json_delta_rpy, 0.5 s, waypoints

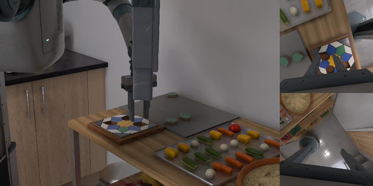R 403 -447 1332, 0 0 -100, 0 -100 0, 128. L 310 409 924, 0 0 -100, -83 -55 0, 50. Base. Camera 445 -994 1487, -9 94 -32, 100 10 1

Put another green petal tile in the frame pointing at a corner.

{"right": {"position": {"x": 0.8, "y": 0.7, "z": 0.1}}, "left": {"position": {"x": 158.8, "y": 115.7, "z": -8.8}, "rotation": {"roll": 0.0, "pitch": 0.0, "yaw": -16.8}, "grip": 0.41}, "base": {"forward": -0.1, "left": 0.0, "turn_left": 0.0}}
